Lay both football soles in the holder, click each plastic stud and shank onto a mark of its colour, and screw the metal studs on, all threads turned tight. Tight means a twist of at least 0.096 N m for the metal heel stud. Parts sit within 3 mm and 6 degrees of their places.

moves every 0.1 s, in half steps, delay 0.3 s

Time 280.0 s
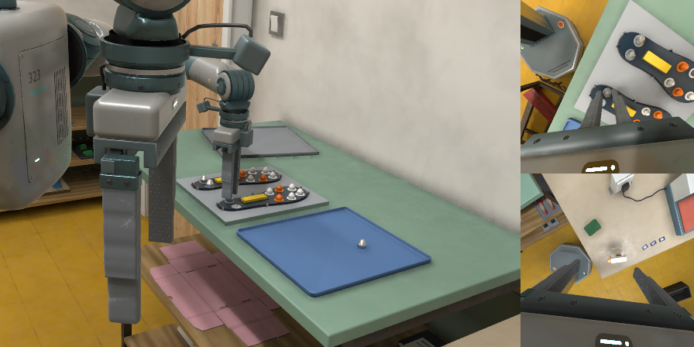C521 R478574367500600500495500400128e399493337 L490643578500600500524500597023e438571645

L498506499500352500500
L498516499500352500500e504508498
L499520502500378500500
L497514501500422500500
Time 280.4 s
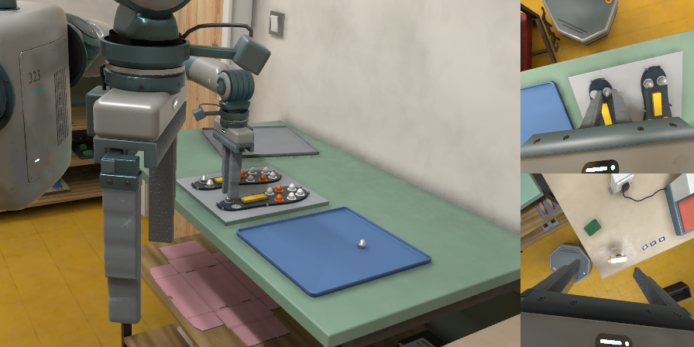C521 R478574367500600500495500400128e399493337 L490643578500600500445500583023e438572645

L497506501500464500477
hold
hold
hold
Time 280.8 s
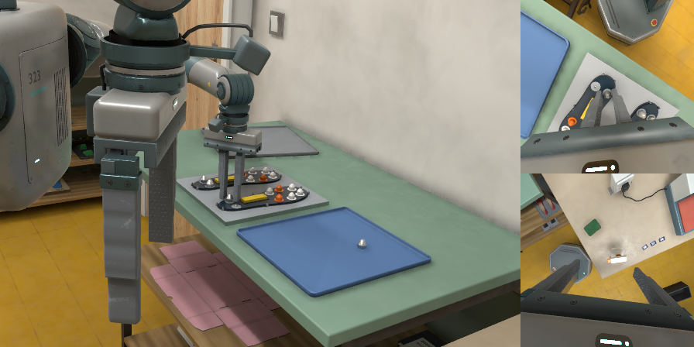C521 R478574367500600500495500400128e399493337 L490645578500600500404500527023e438573645

L498500499500526500500
L498500499500570500500
L498500499500612500500
L498500499500636500500
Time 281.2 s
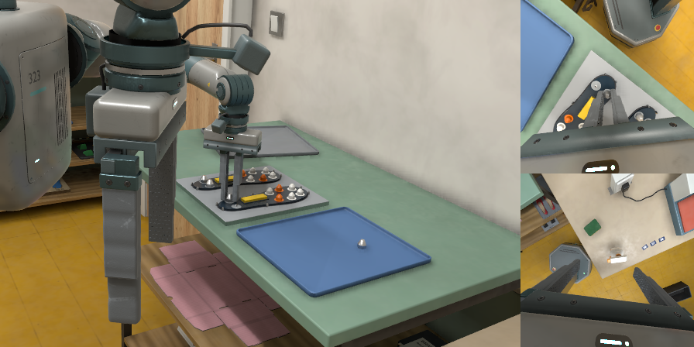C521 R478574367500600500495500400128e399493337 L490645578500600500402500522017e438573645

L498500499500644500500
L498500499500646500500
L497500501500646500500
L497500501500646500500e502492501
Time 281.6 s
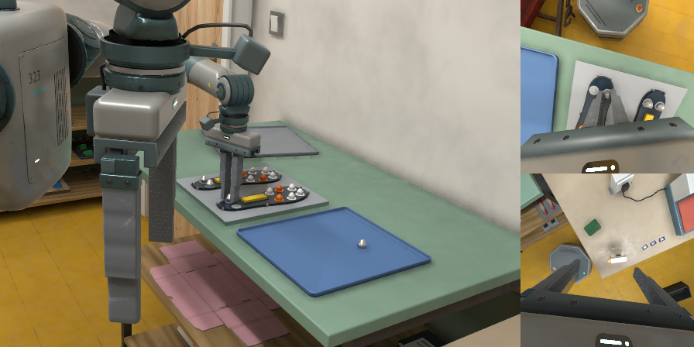C521 R478574367500600500495500400128e399493337 L490645578500600500425500566017e438573645

L497502501500646500500
L497502501500646500500
L497502501500646500500
L497502501500646500500
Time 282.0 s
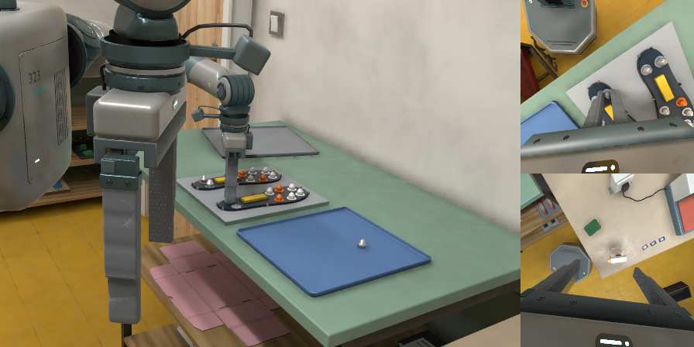C521 R478574367500600500495500400128e399493337 L490645578500600500497500600017e438572645

L497502501500648500500
L497502501500648500500
L497502501500648500500
L497502501500646500500e505494499
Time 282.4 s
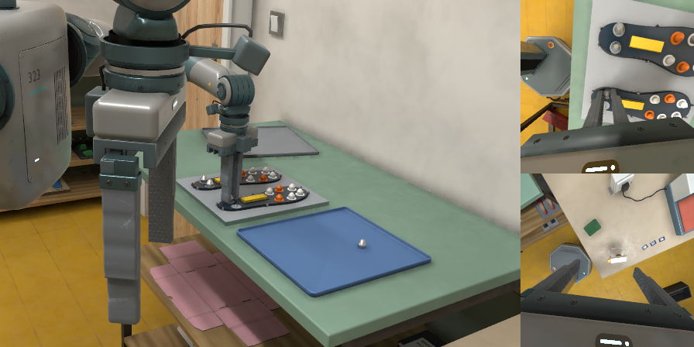C521 R478574367500600500495500400128e399492337 L490645578500600500572500570017e439571645

L497502501500646500500
L497502501500646500500
L497502501500648500500
L497502501500648500500
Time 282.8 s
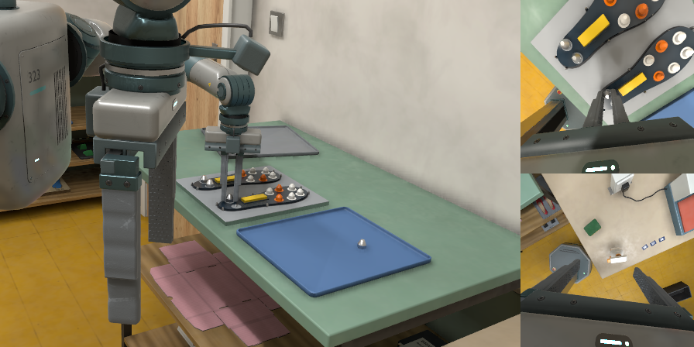C521 R478574367500600500495500400128e399492337 L490646578500600500600500494017e439571645

L499502502500648500500
L499502502500646500500
L499502502500646500500
L499502502500646500500
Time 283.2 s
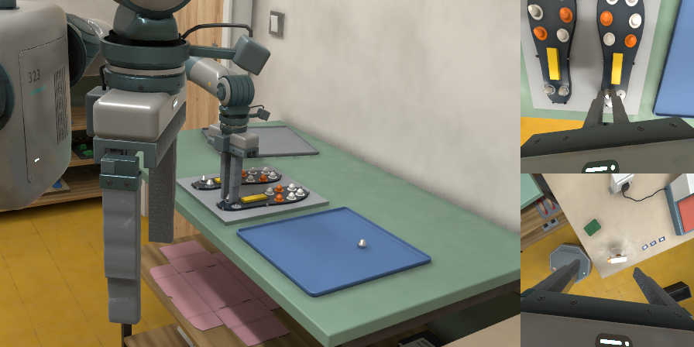C521 R478574367500600500495500400128e399492337 L490646578500600500562500422017e439570645

L499502502500646500500e507494497
L499502502500630500500
L500502500500588500500
hold
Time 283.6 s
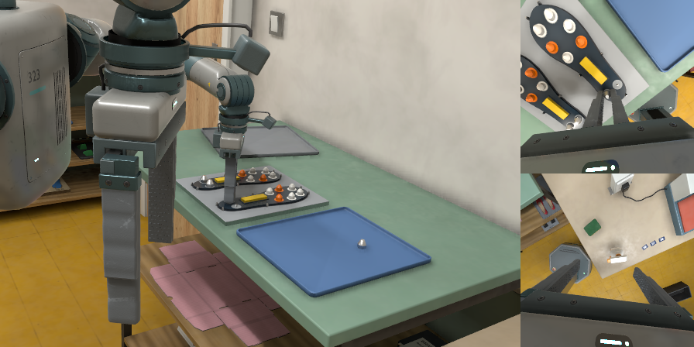C521 R477574367500600500495500400128e399492337 L490646578500600500485500401017e439570645

hold
hold
hold
L498502499500500500510
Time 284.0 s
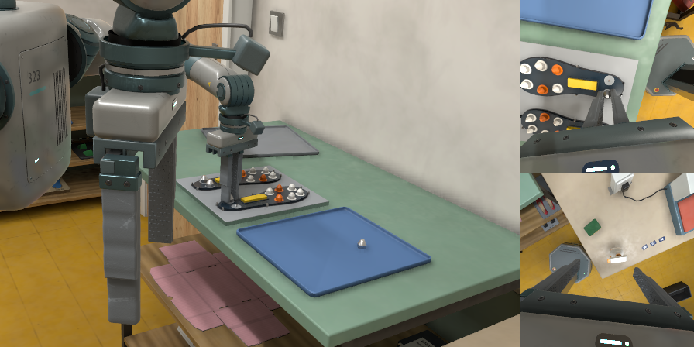C521 R477574367500600500495500400128e399493337 L490646578500600500433500426017e440569645

L498502499500498500506
hold
L497498501
L497498501500496500500
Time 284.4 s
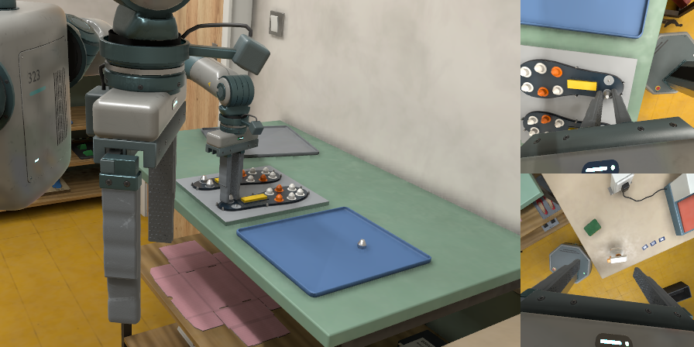C521 R478574367500600500495500400128e399493337 L490646578500600500432500427027e440569645

L497488501500464500500
L497478501500418500500
L498476499500380500500
L498482499500360500500
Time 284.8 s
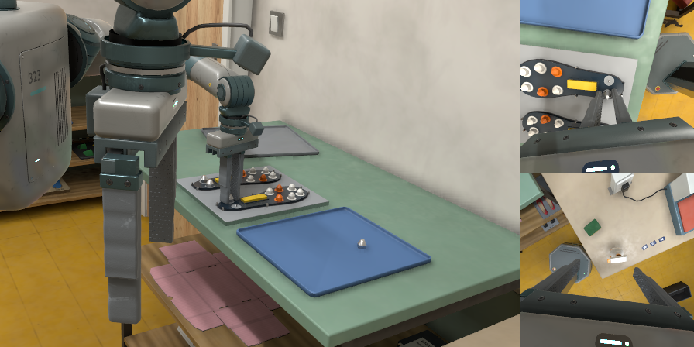C521 R478573367500600500495500400128e399493337 L490646578500600501432500426023e440569645

L497492501500356500500
L497496501500354500500
L499498502500354500500e500500500
L500498500500352500500
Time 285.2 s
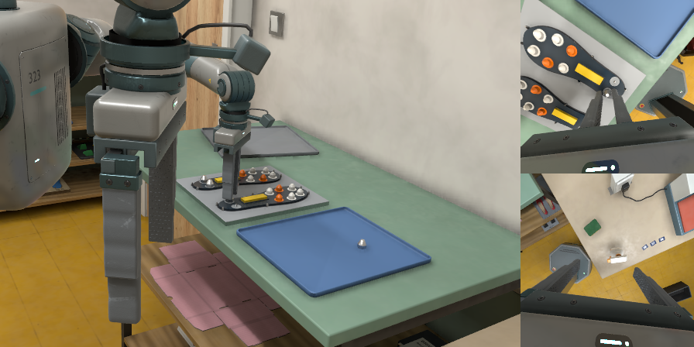C521 R478573367500600500495500400128e399493337 L490643578500600500481500402023e440569645

L498498499500352500500
L498498499500354500500
L498498499500354500500
L498500499500354500500
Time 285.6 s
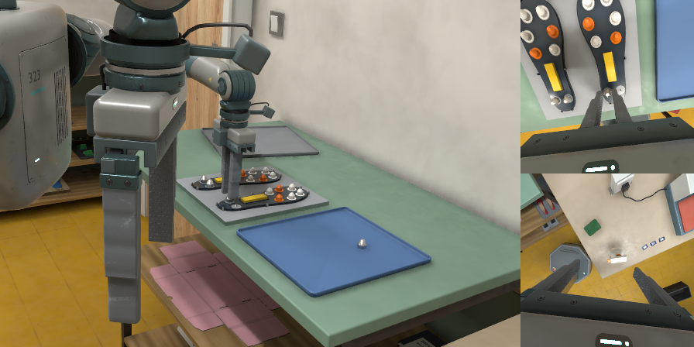C521 R478573367500600500495500400128e399492337 L490643578499600500559501419023e439569645

L498500499500352500500e500500500
L497500501500352500500
L497498501500354500500
L497498501500354500500
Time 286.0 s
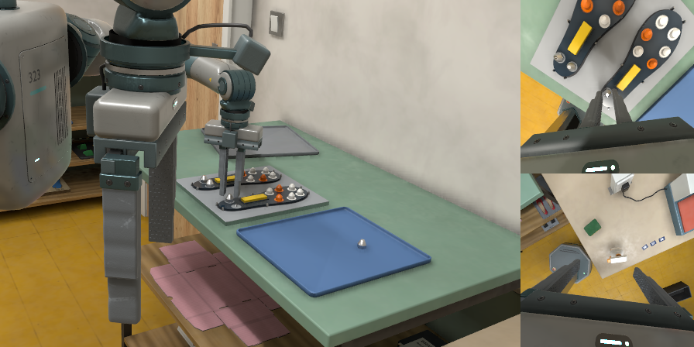C521 R478574367500600500495500400128e399492337 L490643578499600500599501489023e439570645

L498498499500354500500
L500498500500354500500
L500498500500354500500
L500498500500352500500e503498499
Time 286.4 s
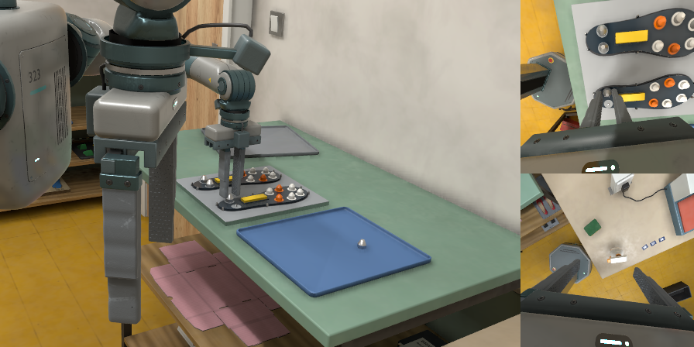C521 R478574367500600500495500400128e399492337 L490643578499600499575501566023e439570646

L497498501500352500500
L497498501501352498500
L497500501500354500500
L498508499500354500500
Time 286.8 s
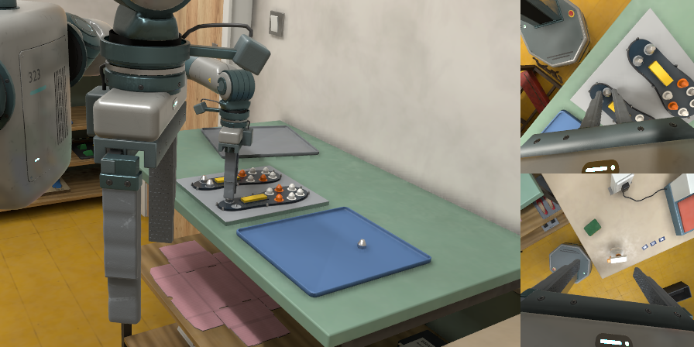C521 R478574367500600500495500400128e399492337 L490643578500600499502501600023e438571646

L500518500500354500500
L500520500500382500500
L497514501500426500477
L497506501
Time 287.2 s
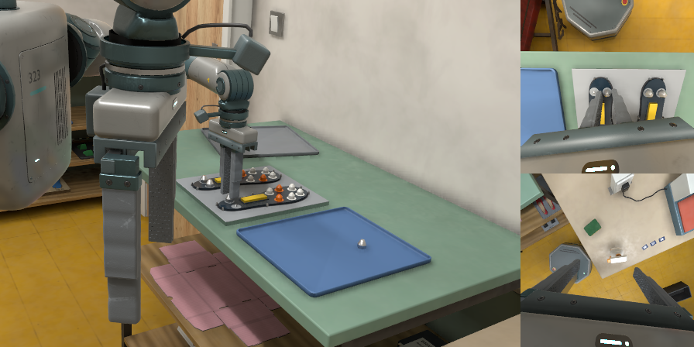C521 R478574367500600500495500400128e399493337 L490643578501600499427501568023e438571646

hold
hold
hold
L497502501500530500500
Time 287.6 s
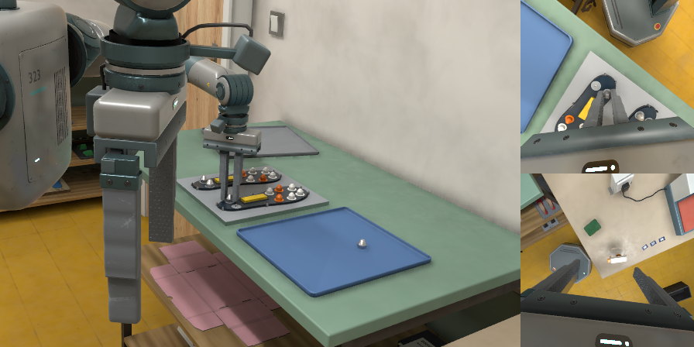C521 R478573367500600500495500400128e399492337 L490645578501600500403501523017e438572645

L498502499500576500500
L498502499500618500500
L498502499500642500500
L497502501500650500500e503496499
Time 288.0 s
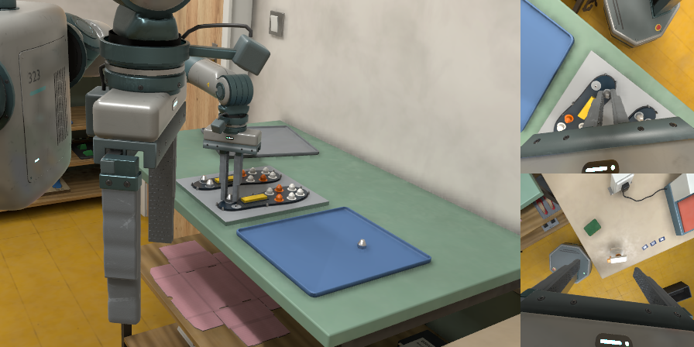C521 R478574367500600500495500400128e399493337 L490645578501600500403501524017e438572645

L497502501500652500500
L497502501500652500500
L497502501500650500500
L497502501500650500500e505494499
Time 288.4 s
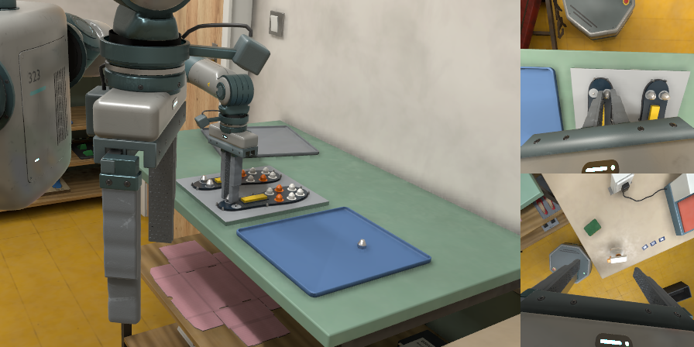C521 R478574367500600500495500400128e399493337 L490645578501600499441501581017e438572645

L497502501500652500500
L497504501500652500500
L497504501500652500500
L497504501500652500500
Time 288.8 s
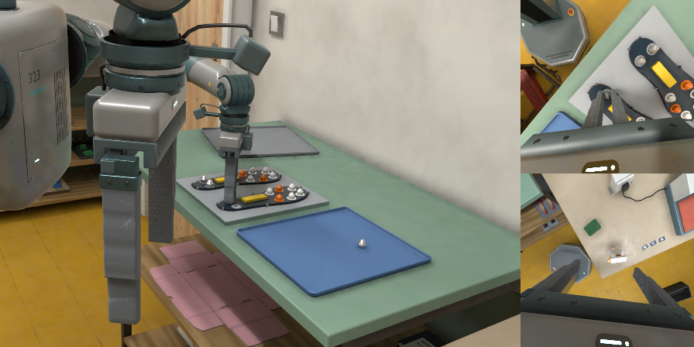C521 R478574367500600500495500400128e399493337 L490645578500600499521501598017e438571645

L497504501500652500500
L497504501500652500500
L497504501500652500500
L497504501500652500500e504494500
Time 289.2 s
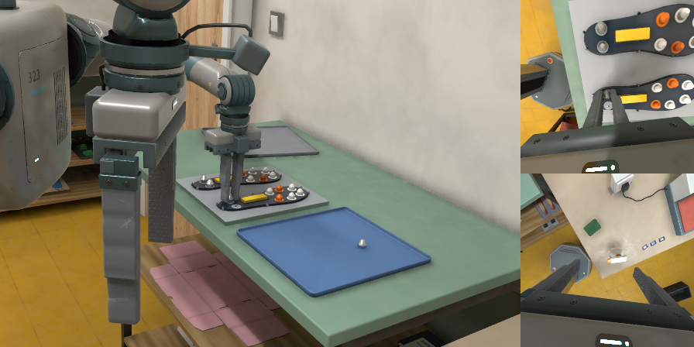C521 R477574367500600500495500400128e399492337 L490645578499600500587501549017e439571645

L497504501500652500500
L497504501500652500500
L499504502500636500500
L499504502500614500500
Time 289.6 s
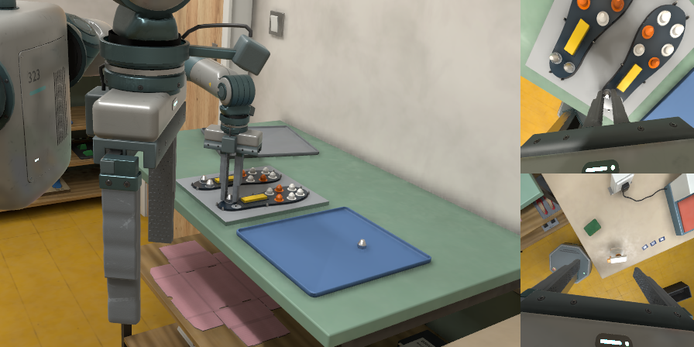C521 R477574367500600500495500400128e399492337 L490645578499600500595501467017e439571645

L499504502500578500500
L497504501500546500500
hold
hold
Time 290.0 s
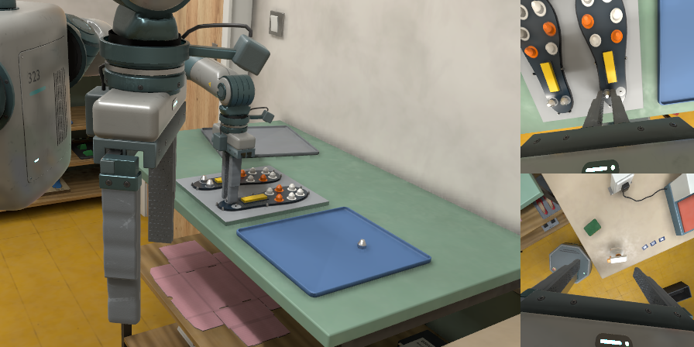C521 R477574367500600500495500400128e399493337 L490646578500600501545501411017e440570645

hold
L497502501
L497502501500504500510
L497502501500504500506
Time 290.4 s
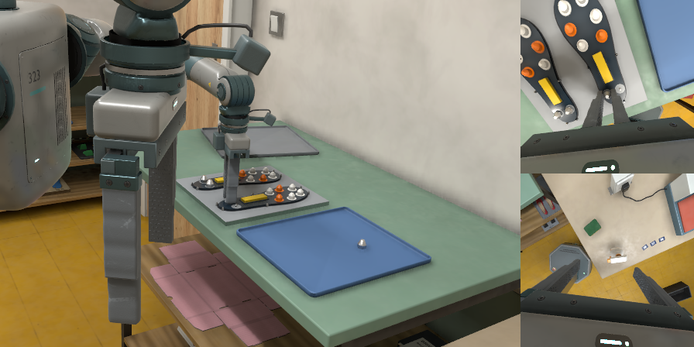C521 R478574367500600500495500400128e399493337 L490646578500600501529501404018e440570645

hold
hold
L497492501
L497472501
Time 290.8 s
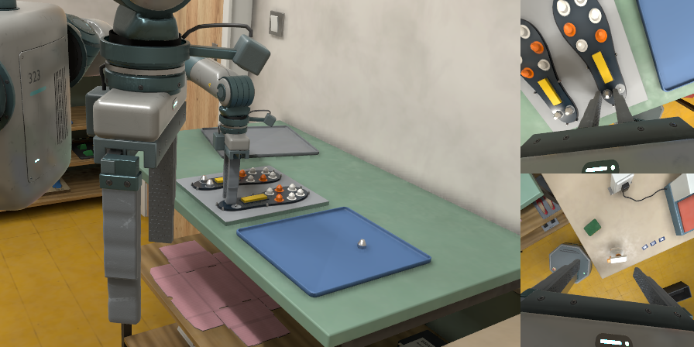C521 R478574367500600500495500400128e399493337 L490646578500600501528501404024e440570645

L509456493500490500500
L540452475500460500500
L576462454500430500500
L601478439500408500500e613534444
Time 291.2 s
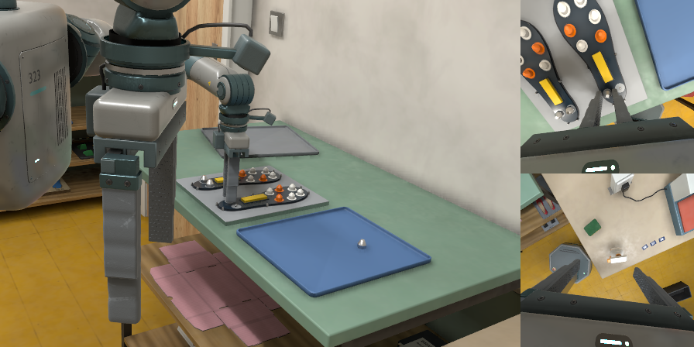C521 R478573367500600500495500400128e399493337 L490644578500600501527501404024e440569645

L611490434500400500505
L611496434500396500500
L610496433500396500500
L609498434501396498500
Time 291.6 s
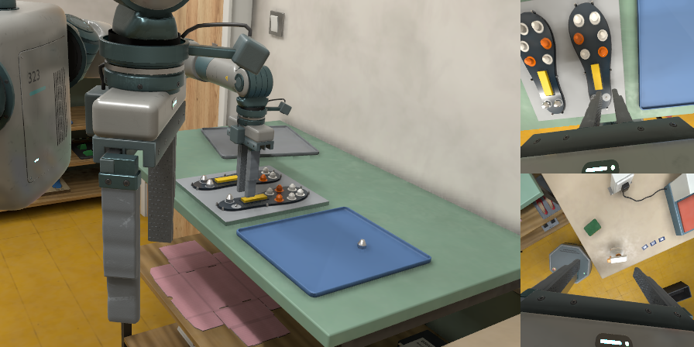C521 R478574367500600500495500400128e399493337 L502638571499600500561501421026e450572641

L610498433501396498500
L611498434499396497500
L611498434499396497500
L611498434499396497500
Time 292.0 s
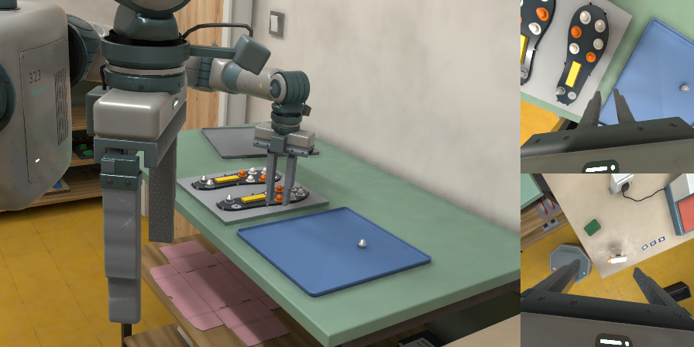C521 R478574367500600500495500400128e399493337 L521638560498600500595502468029e468578629

L610498435501396498500
L610500435501396498500
L610508435501396498500
L611522434502396497500
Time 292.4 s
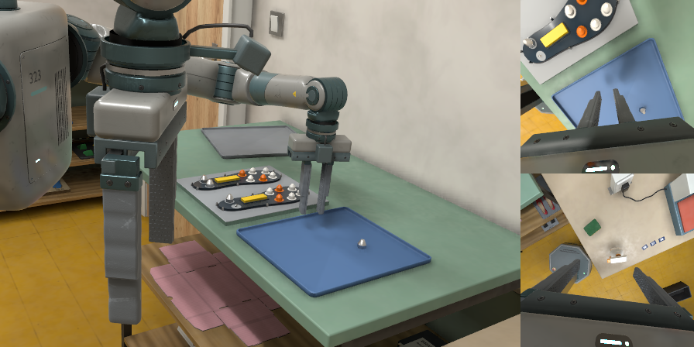C521 R478574367500600500495500400128e399493337 L539638549498600499596502526029e482582615

L602532442502406497500
L567526461502434497500
L534514483
hold
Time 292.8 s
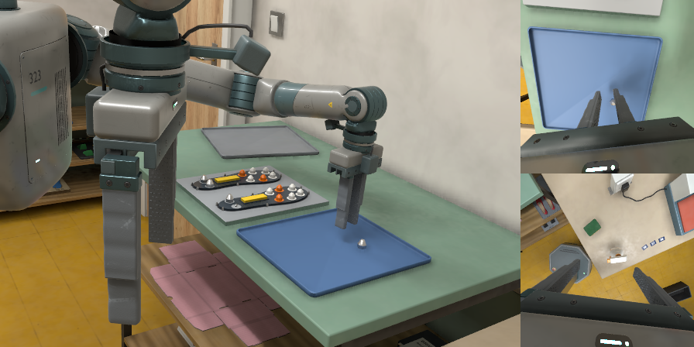C521 R478574367500600500495500400128e399493337 L558640538498600499565502576029e494584597

L501500503
hold
hold
L499512502
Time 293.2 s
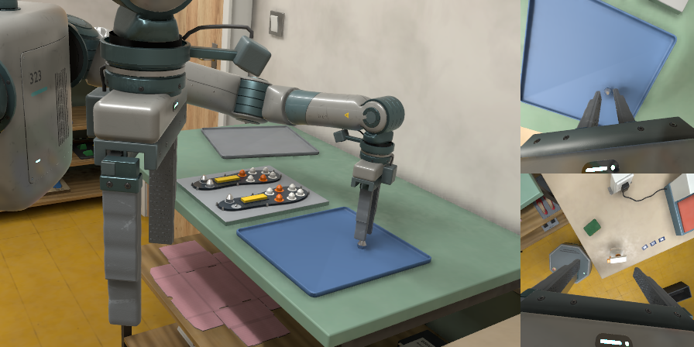C521 R478574367500600500495500400128e398493337 L564643535499600500548501588029e499585588

L499526502
L499534502
L499530502
L499520502
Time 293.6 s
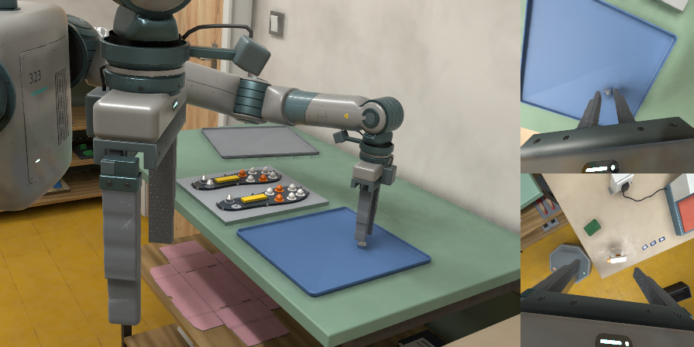C521 R478574367500600500495500400128e399493337 L565644535500600500548500588029e499585588

L499510502498500499470
hold
hold
hold
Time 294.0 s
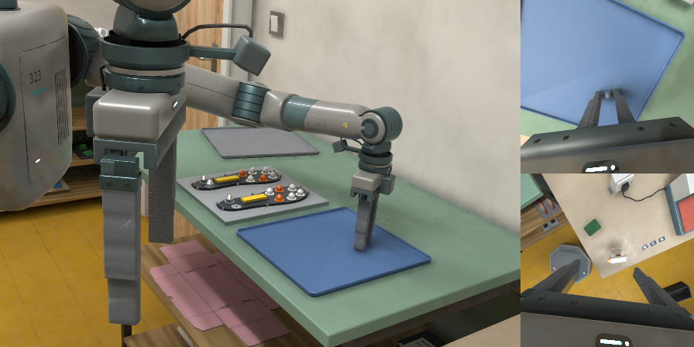C521 R478574367500600500495500400128e398493337 L565649535500600500548500588028e498588588

hold
L499498502
L499494502
L499482502
L496464502
L473448514500486500500
L439438532500466500500
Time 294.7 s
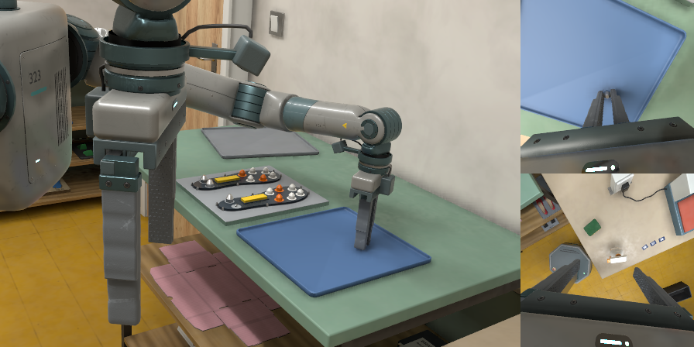C521 R478574367500600500495500400128e399493337 L565649535500600499548501588017e498588588

L411448547500448500500
L396468557499440502500e448492592
L391486559499438502500e442488594
L389498558501436503500
